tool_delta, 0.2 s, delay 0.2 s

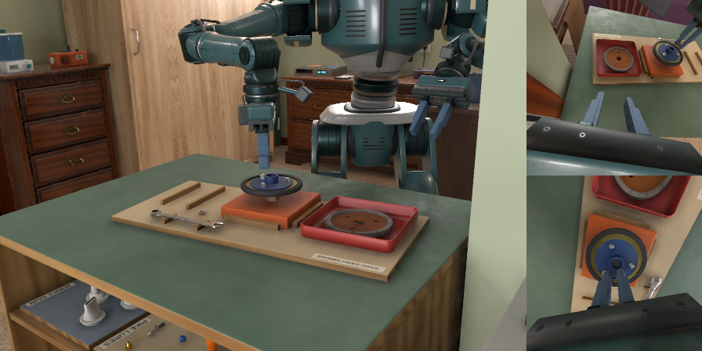R -9 280 1000, 0 100 0, -5 0 -100, 12. L 321 238 1045, -50 70 -51, -70 1 71, 36. Base. Camera 396, -1 30 96, 100 4 0

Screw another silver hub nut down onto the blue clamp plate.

R540504499500501498496 L500500500 B500500500
